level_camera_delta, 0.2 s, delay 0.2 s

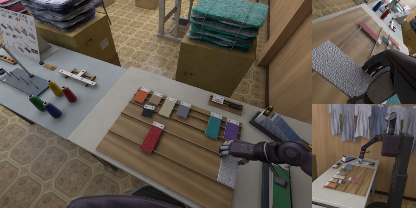R 285 566 148, 0 100 0, -90 0 44, 54, tips 13 5 105, 18 71 106, 3 71 105, -11 71 102, -23 68 92. Base. Head 15 54. Camera 1437, 0 81 58, 100 0 0

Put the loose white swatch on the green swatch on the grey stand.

R595476472500500500485t500510500i500495500m500497499r500499500 B500500500
